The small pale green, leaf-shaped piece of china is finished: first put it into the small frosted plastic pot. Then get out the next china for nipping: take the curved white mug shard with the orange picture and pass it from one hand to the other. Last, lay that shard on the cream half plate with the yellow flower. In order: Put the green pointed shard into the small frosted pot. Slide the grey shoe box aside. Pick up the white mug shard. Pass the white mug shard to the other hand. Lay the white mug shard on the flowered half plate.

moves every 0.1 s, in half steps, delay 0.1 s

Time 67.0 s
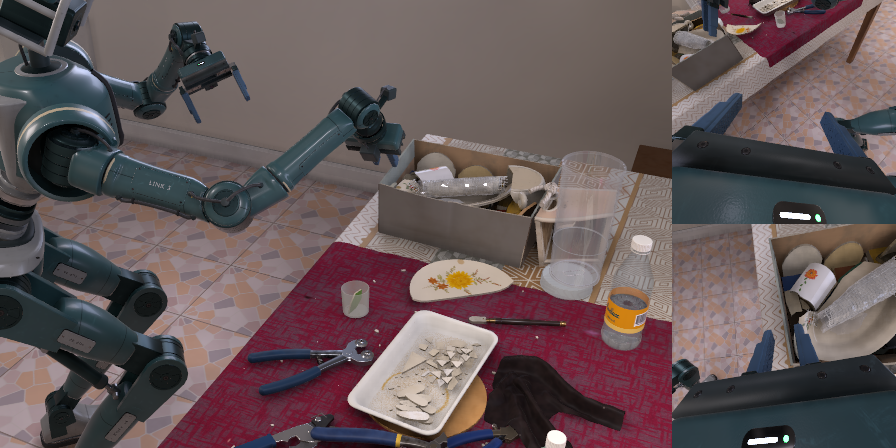C532 R527696629530578555592492461029e451689571 L438686675543554427410532471110e378711750

hold
hold
hold
R506522501
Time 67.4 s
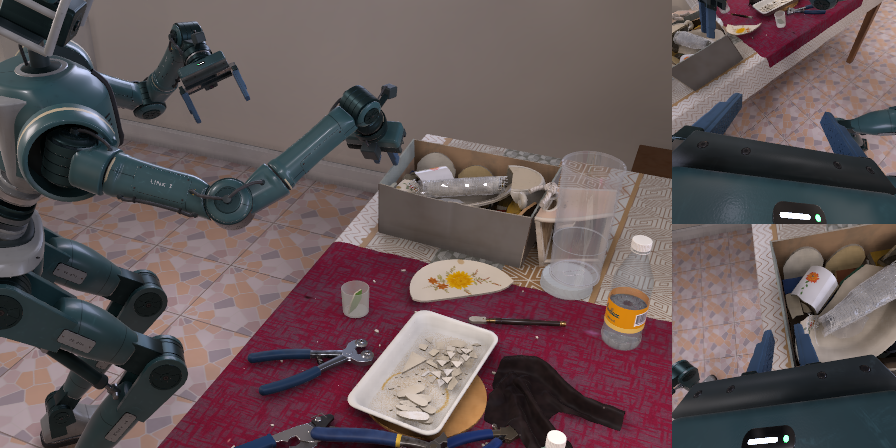C532 R528696631530578554592492461029e452688572 L438686675543554427410532471110e378711750

R511544505
R509546505
R502532502
R500522500
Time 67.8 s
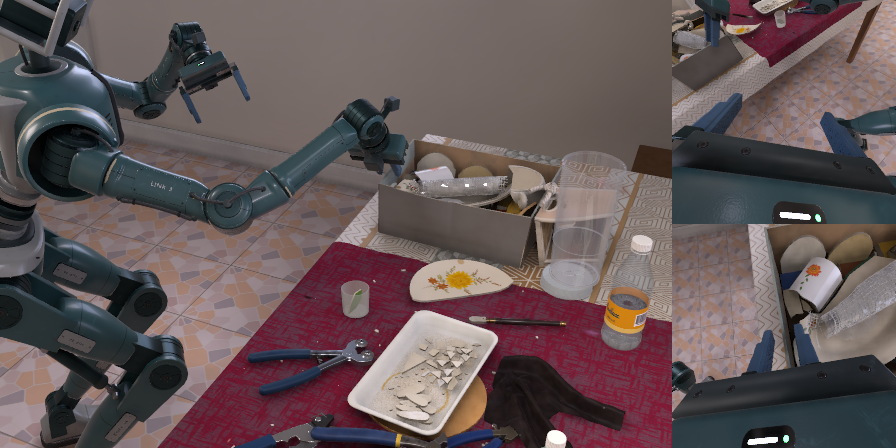C532 R529703631530578555592492461029e451691572 L438686675543554427410532471110e378711750

R500514500
hold
hold
R500498500500500500471
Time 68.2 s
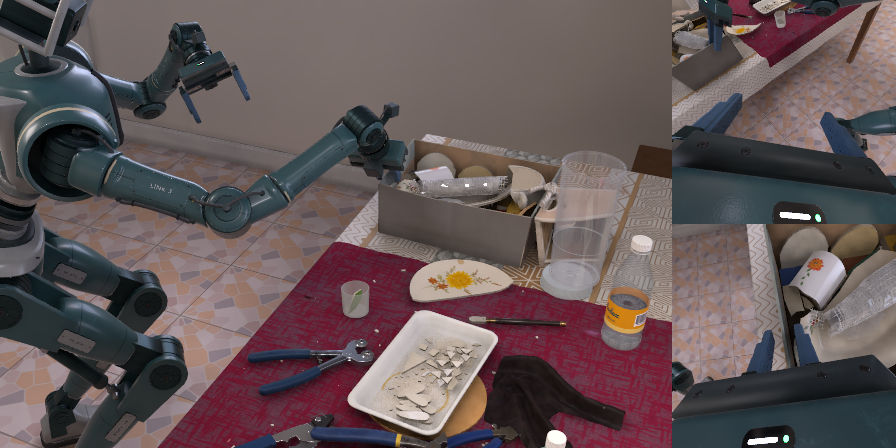C532 R529706631530578555592492461029e450693572 L438686675543554427410532471110e378711750

hold
hold
R500500500
hold
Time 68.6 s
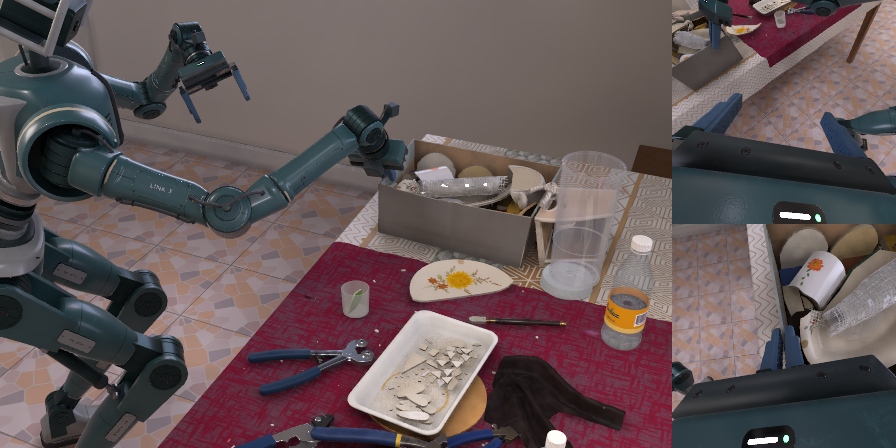C532 R529706631530578554592492461003e450693572 L438686675543554427410532471110e378711750

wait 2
R494500499
R488500497
R476500497
R463500496
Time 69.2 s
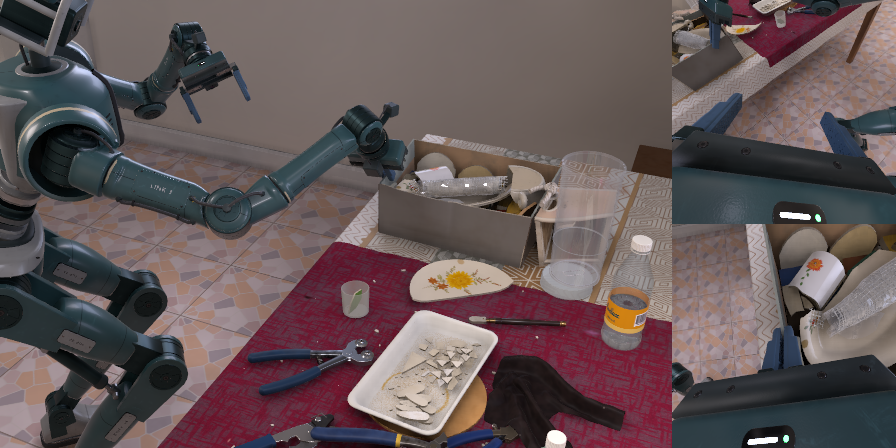C532 R529706631530578554591492460003e450693571 L438686675543554427410532471110e378711750

R455500497
R460500498
R466500500
R472500499
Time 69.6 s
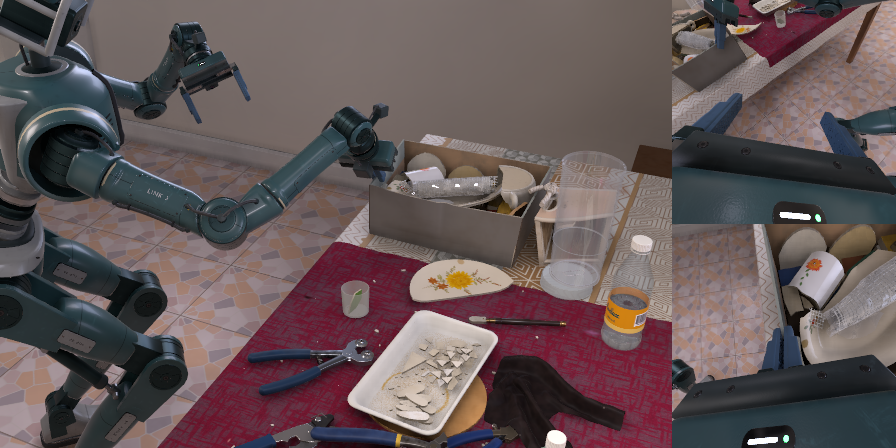C532 R523706630530578555592492461003e448696567 L438686675543554427410532471110e378711750

hold
hold
R488500501
hold
R488500501500502502524
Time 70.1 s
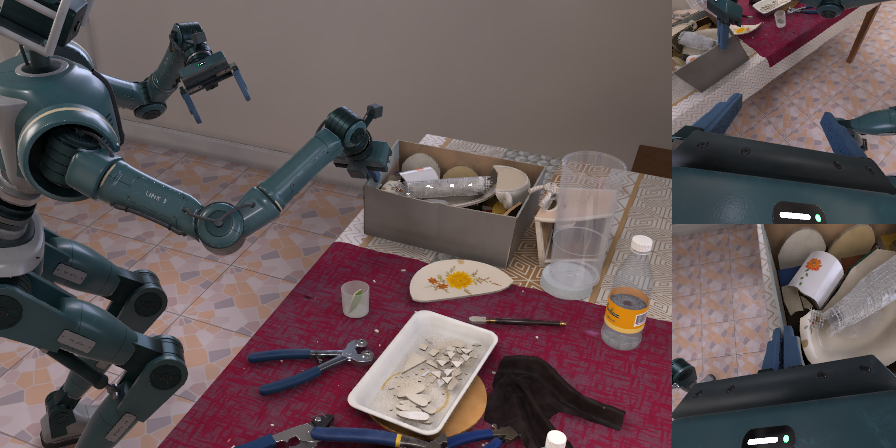C532 R521706630530578555592492461003e447697565 L438686675543554427410532471110e378711750

hold
hold
hold
R500502500500500500500
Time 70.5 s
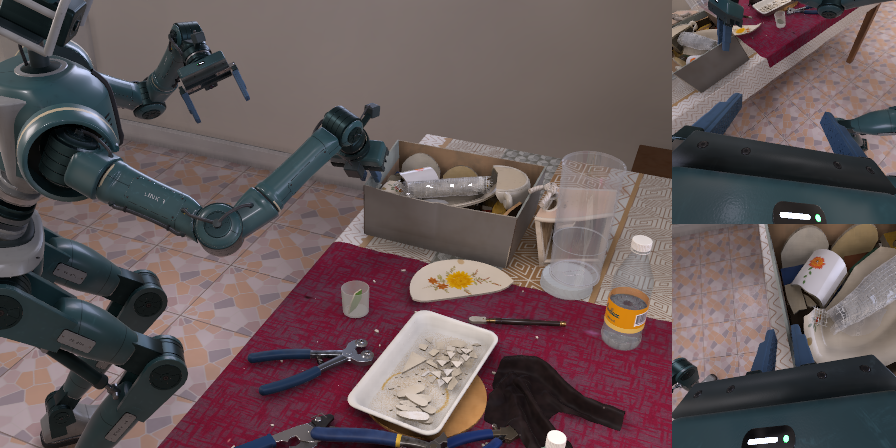C532 R519706630530578554592492461026e447697565 L438686675543554427410532471110e378711750

R500500500
R502496500500500500505
R504478498500502500500e507494509
R506458499498506500509
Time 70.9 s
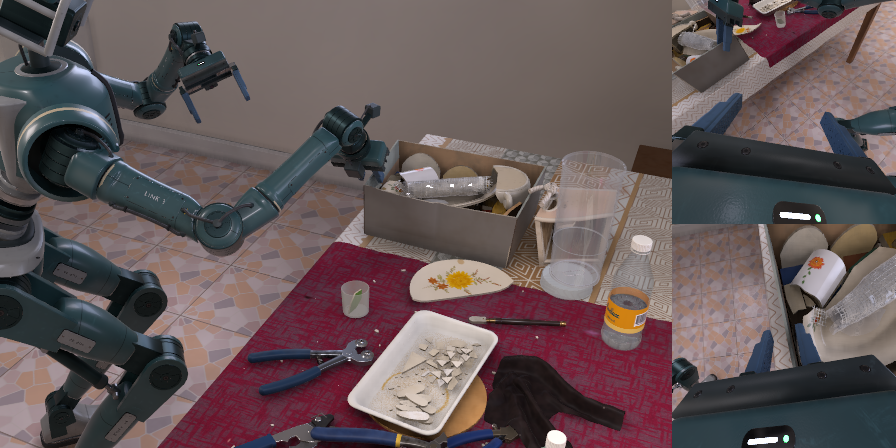C532 R520705630530578554592492461032e447697564 L438686675543554427410532471110e378711750

R517450504498514502500
R527456509500524504508
R536476516500530504500
R538494520498532504508
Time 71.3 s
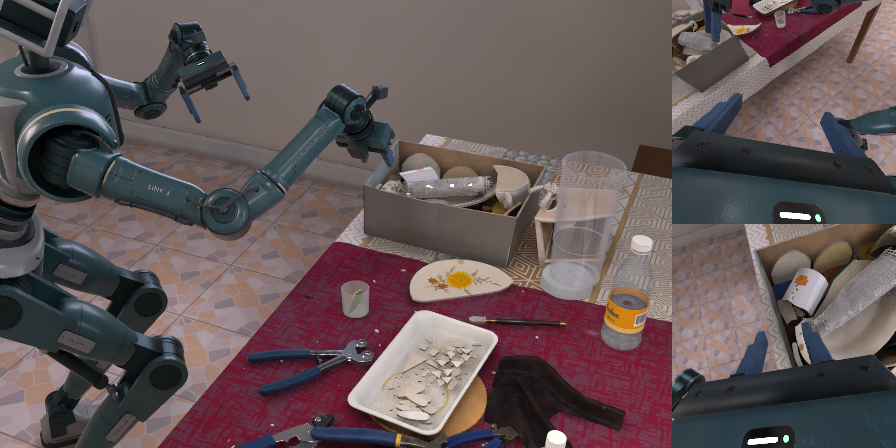C532 R524696631535579550586494449048e450692569 L438686675543554427410532471110e378711750

R538504522498534504500
R538506522498534502508
R538506520498534502500
R538506520498534504507
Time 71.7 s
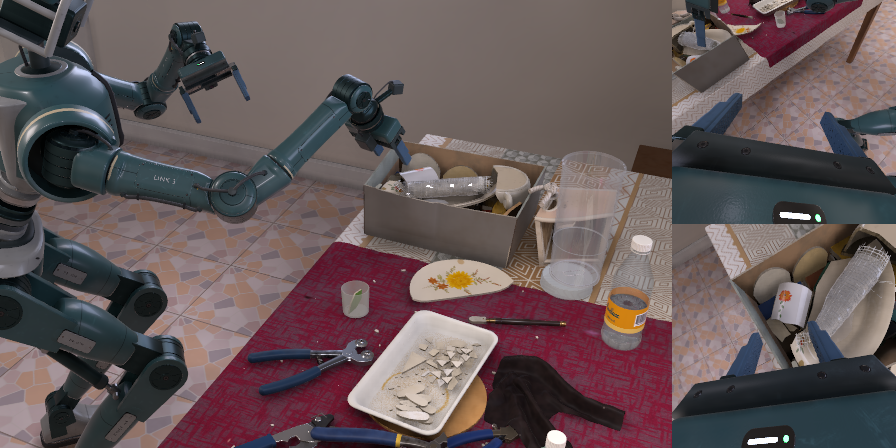C532 R532696636544581539571496429064e453688577 L438686675543554428410532471110e378711750

R538506520498534504500
R538506522498534504509
R536506520500532502500
R532504517500530502500
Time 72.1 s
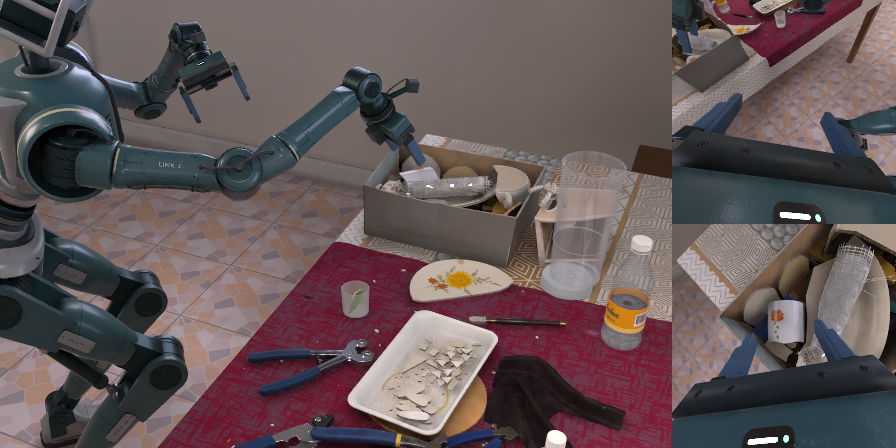C532 R541698641549583527551498414081e454682589 L438686675543554428410532471110e378711750

R523502512498522502500
R513500509498512500500
R506502503500506500500
hold
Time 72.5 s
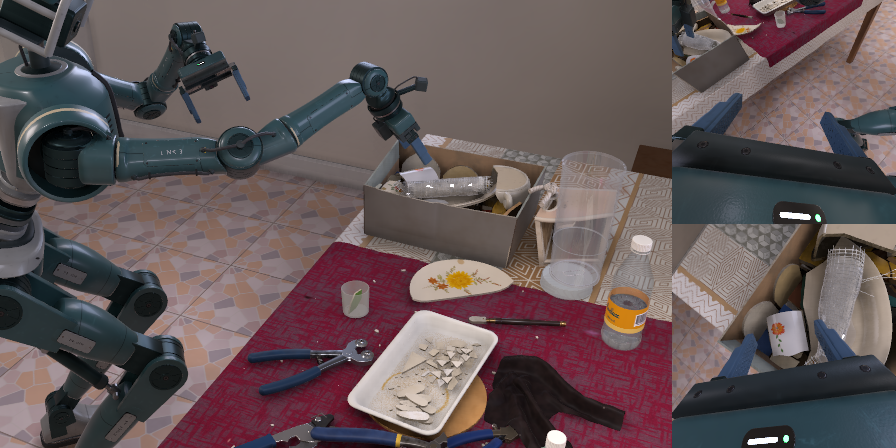C532 R545698643551584519538498408081e454676599 L438686675543554427410532471110e378711750

hold
hold
hold
R508522503498500502493
R515542509496500502500
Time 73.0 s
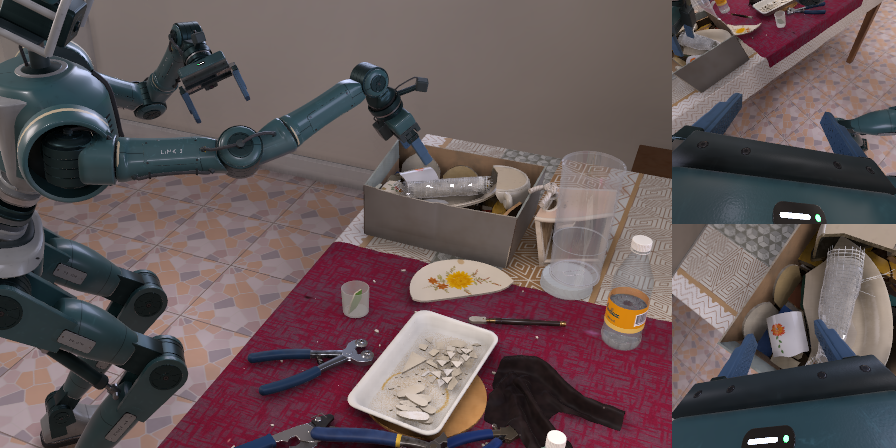C532 R545699643551584519538498407081e454675599 L438686675543554427410532471110e378711750

R511546509
R505538506
R502538504
R502536504
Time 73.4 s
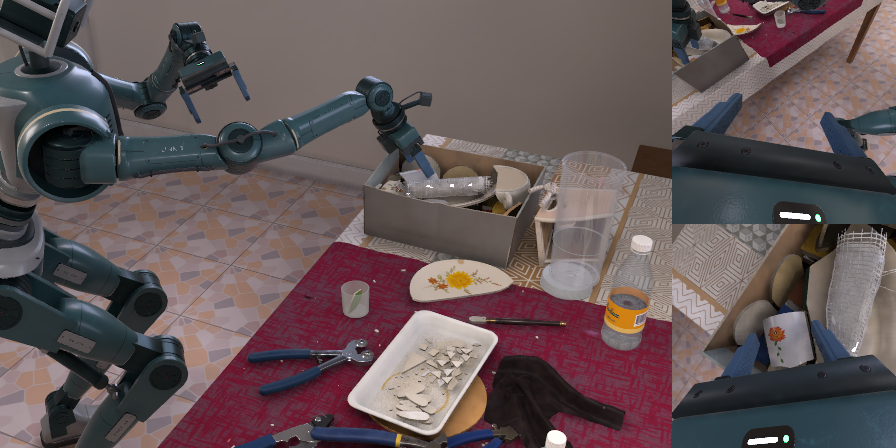C532 R547708645550585518538497407074e453675604 L438686675543554427410532471110e378711750

R499524506
R497512510
R497510508
R498512502
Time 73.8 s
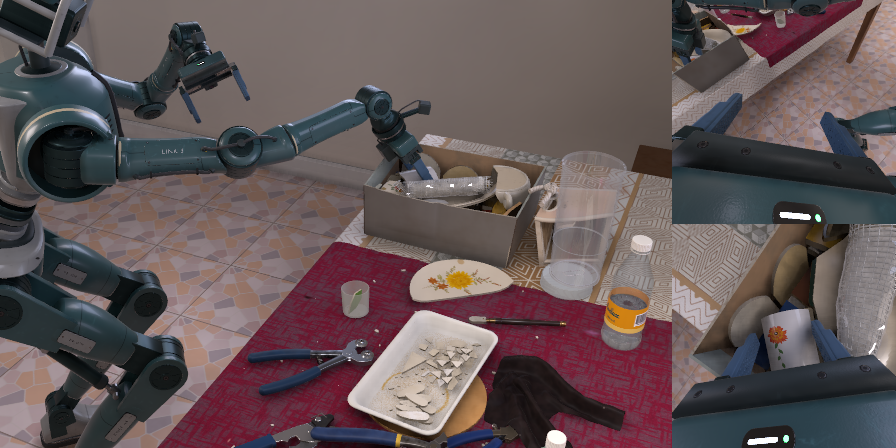C532 R547713647550585518538497407074e453678604 L438686675543554427410532471110e378711750

R500512498
R500510498
hold
R500504498
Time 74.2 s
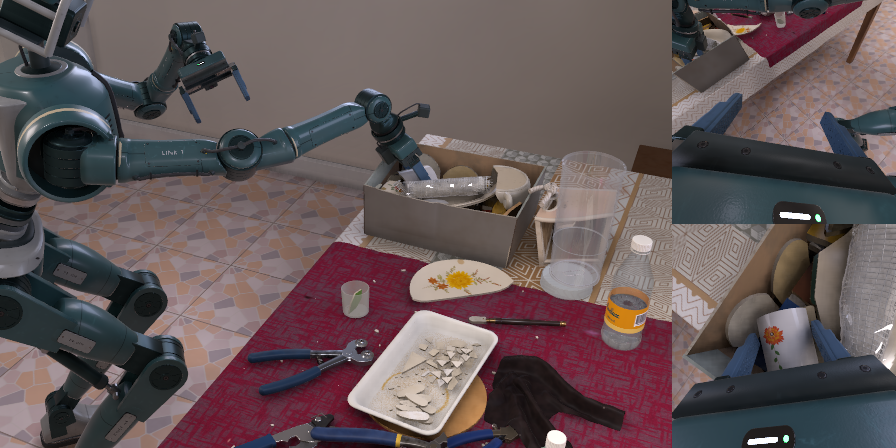C532 R547715647550584518538497407073e453679604 L438686675543554427410532471110e378711750

hold
hold
R502504500500500502481
hold
hold
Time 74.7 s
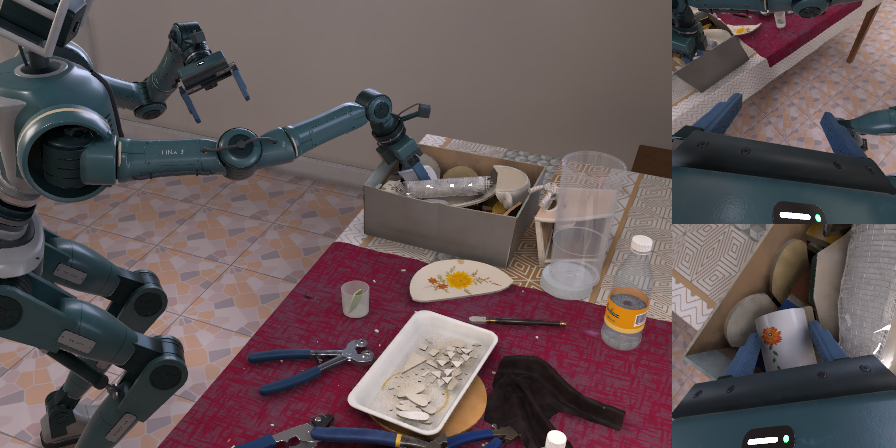C532 R547715646550585518538497407068e453679604 L438686675543554427410532471110e378711750

hold
R498492500 L517500494496496500500
R498470500 L548500481488488499500
R498444500 L575498470480482498500
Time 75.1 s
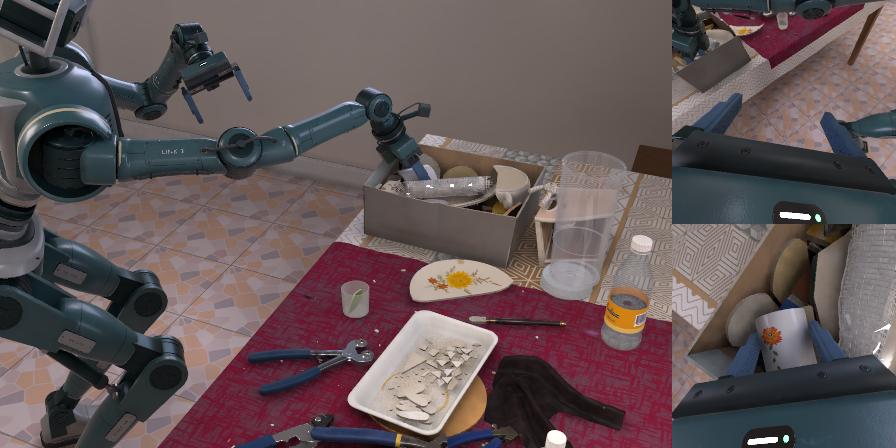C532 R547714646550585518538497407068e453679604 L441686674545552427411531468110e378712749

R498428500 L591498464476478496500
R492430499500494498500 L599500462473476495496
R479438494498486498500 L601500461471476495500
R471456491496478498500e506522457 L599498464472474497495e517516466
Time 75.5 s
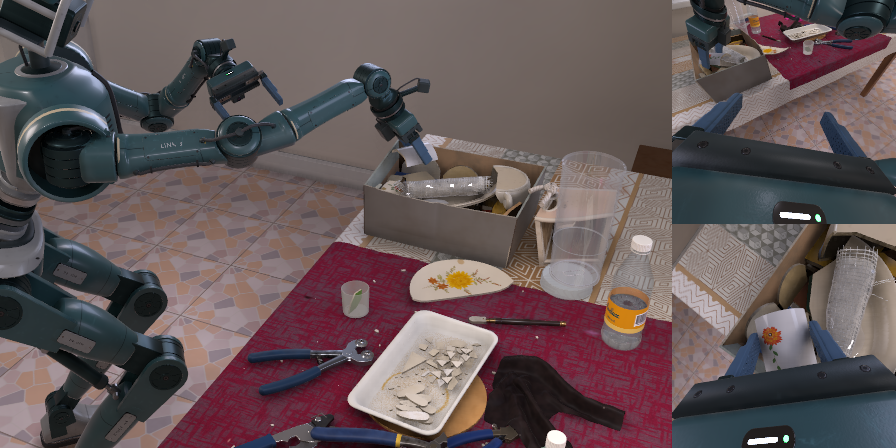C532 R546699646550584519541497409068e453672604 L461686666557537427418526449106e385716740

R465474492496470496500 L599498464472474497500e529522429
R463486490494468497500 L599498466474474497500e529530413
R461492488494468497500 L601500463474474497500
R459492492496468496500 L599498466474474497500
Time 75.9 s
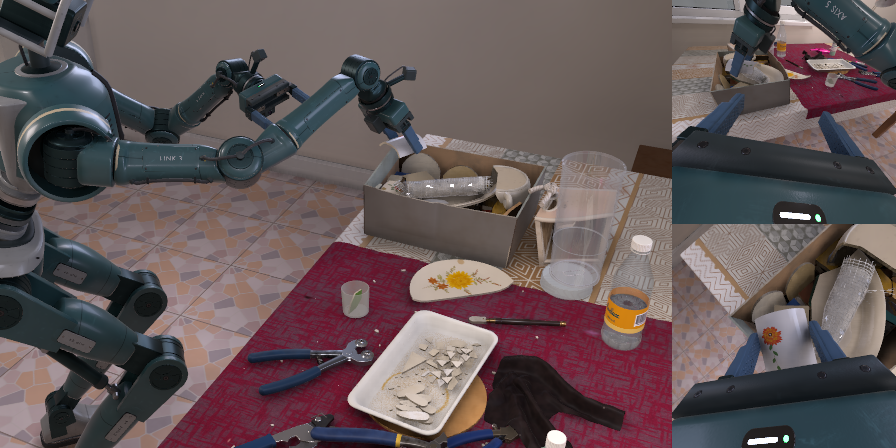C532 R538694644548584526559492420068e454678594 L482685659571521433430515430105e391721726

R461492492496468496500 L601500463474476497500
R463492490496470496500 L596504460476478496497
R465492492496472496500 L586508459481482496500
R471494493496476498500 L565508465488488497500
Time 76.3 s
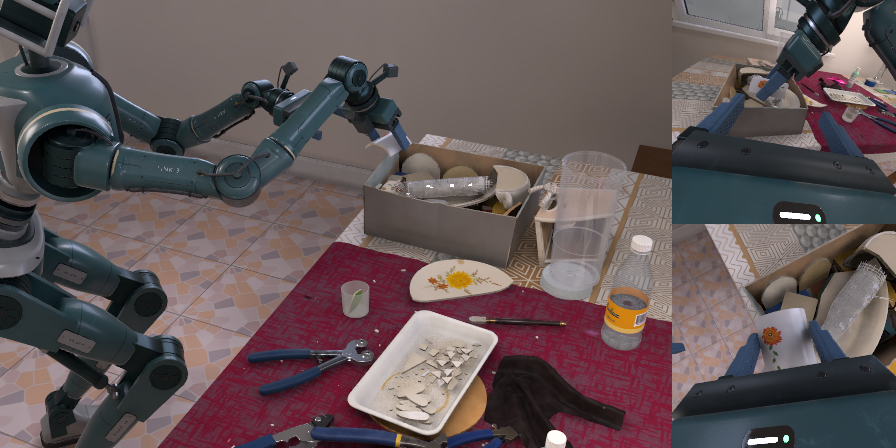C532 R529692642544583534575486435068e454683585 L503686651582508443442503418102e398720709

R481496496498484498500 L536504478494494499500
R490498499498492498500 L515502492
R496498498 L506500497
R498498500500498500500
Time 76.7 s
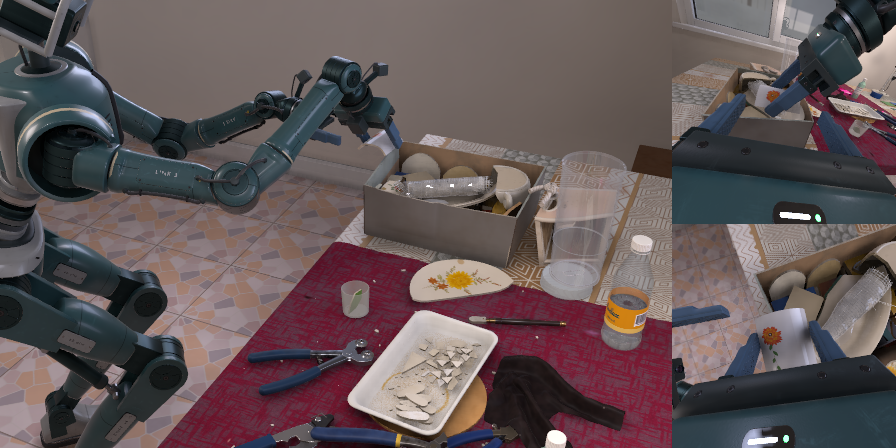C532 R526691641541584536581484444068e454685581 L511687647584505446445500416102e402717701

hold
R500500500
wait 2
L514508497498498500492
L527516491
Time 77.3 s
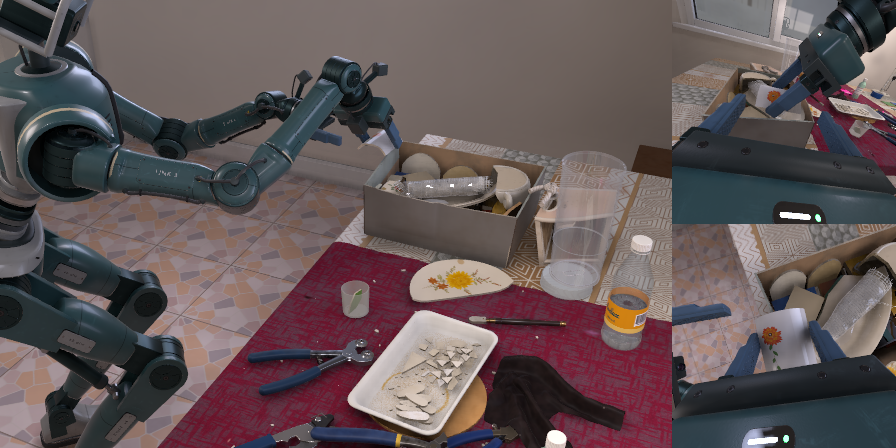C532 R526691641541583537582484444068e454685580 L511687647584505446446500416102e402717701

L535512484
L534504478500500500496
L526500481
L515500488
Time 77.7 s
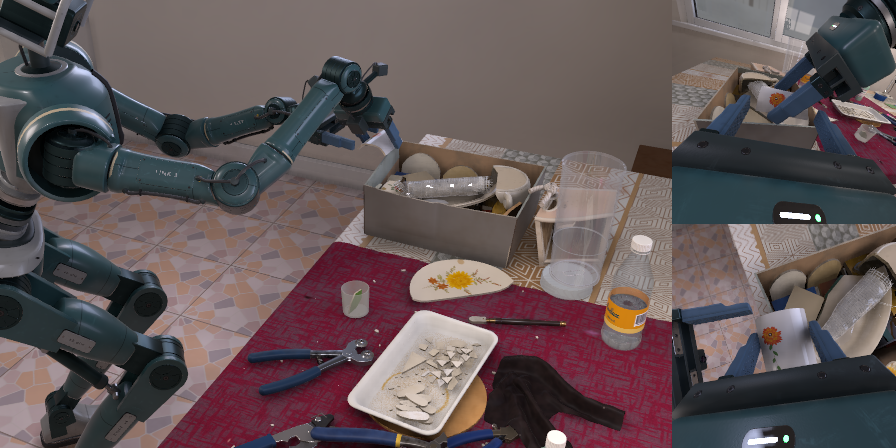C532 R526691641541583536582484444068e454685580 L518689644584505446446499416090e405712698

L508500497
hold
hold
L498500500500500500473
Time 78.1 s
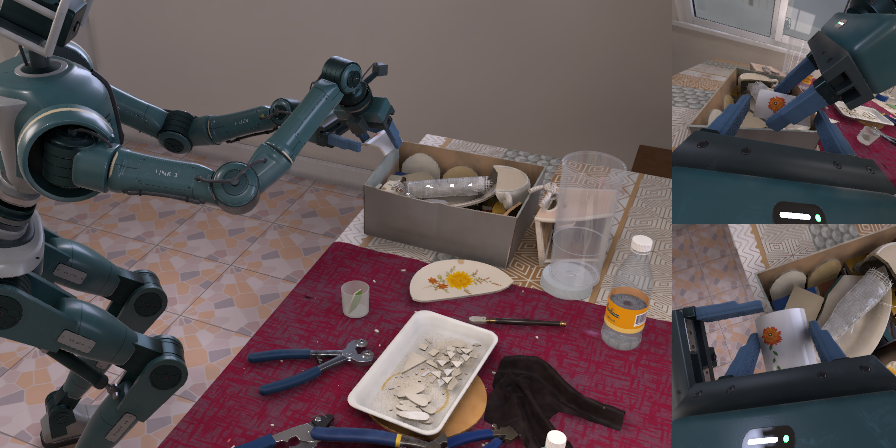C532 R526691641541583537582484444068e454685580 L520689643584505446446500416090e407710697

hold
hold
hold
hold
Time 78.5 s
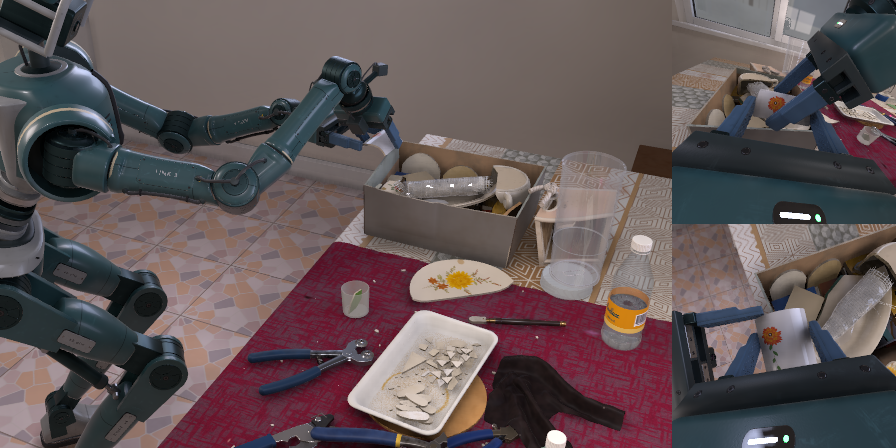C532 R526691641541584537582484444068e454685580 L520689643584505446446500416075e406710697

hold
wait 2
R500500500500500500512
hold
hold
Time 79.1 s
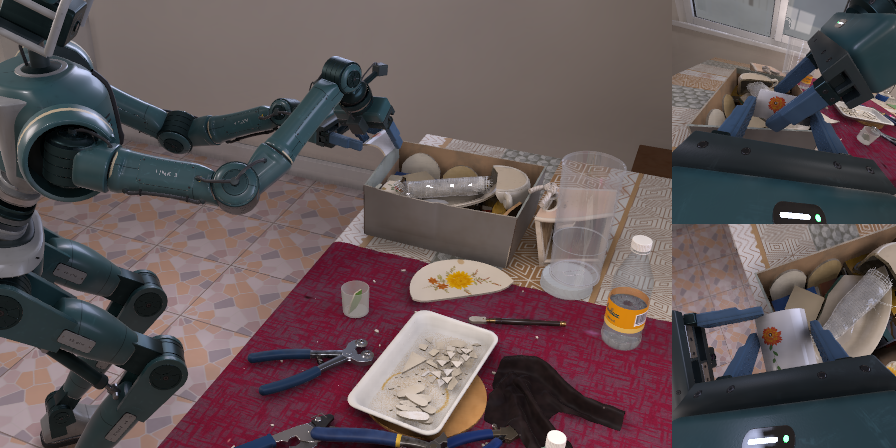C532 R526691641541584537582484445075e454685580 L520689643584505446446500416075e406710697

hold
R500486500
R500464500
R513446491500502500500
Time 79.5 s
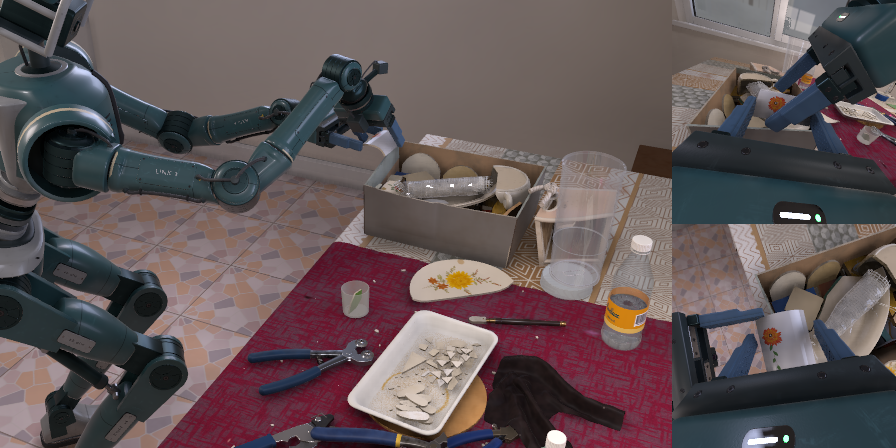C532 R526689641541583537582484444080e454684581 L520690643584505446446500416075e406710697

R539440470
R555452444502508502506
R552476420504520502500
R546498403506528499509
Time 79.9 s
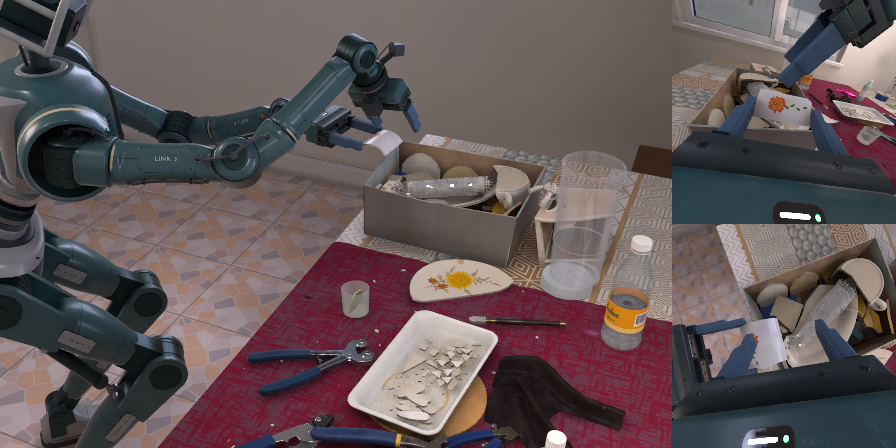C532 R534678632542584536579486441086e455673583 L520689643584505446446500416075e406710697

R541508395508532499500
R539512393508534499505 L493500489
R537514394508536499500 L479500472502504500500
R537514394508536501513e495502472 L467502455504506498500e492512497
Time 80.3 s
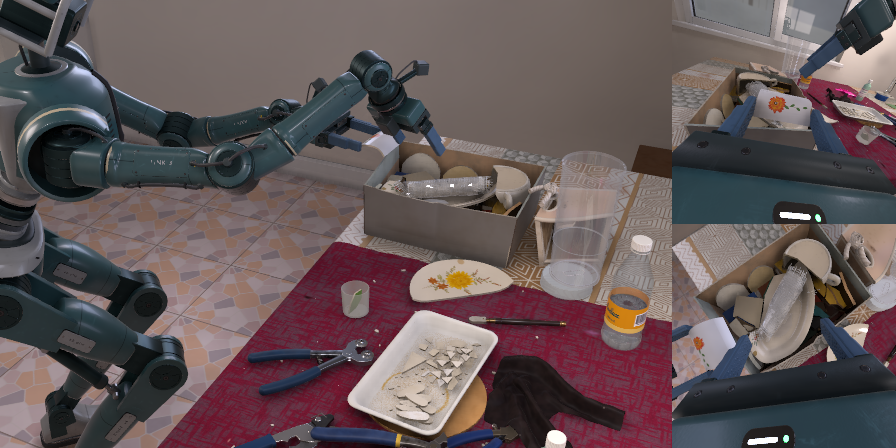C532 R543679610550582529562490422097e454672575 L518690641584505446446500416075e406710696

R535512396508534501500e496496482 L458502444504508498500e492512501
R534520398508534499500 L454506440504508498500e489518493
R534530400508532499500 L454508440504508498500
R531550412506528501500 L455510438504508498500
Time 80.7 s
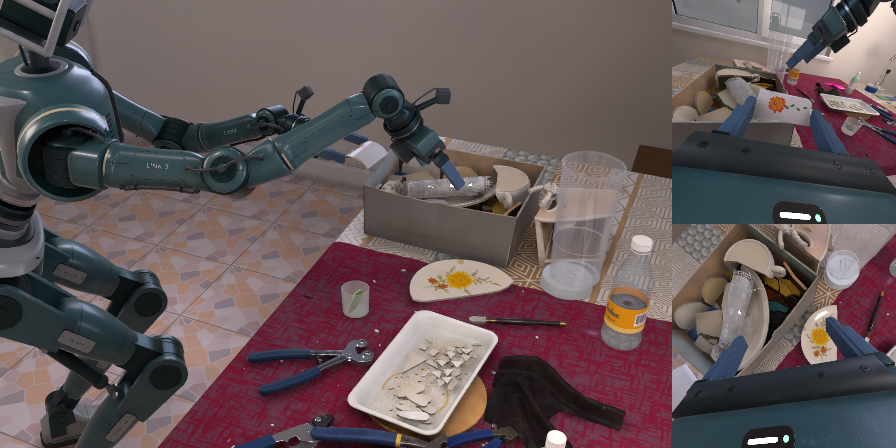C532 R551684587556580521540496408110e453671570 L510690629581505442441503419075e404714695

R525572429504522500500 L453516438504508498500
R517592448502516500500 L454522440504508498500
R512602465502510500500 L456526440504508498500
R507602475502508500500 L456526442504508498500
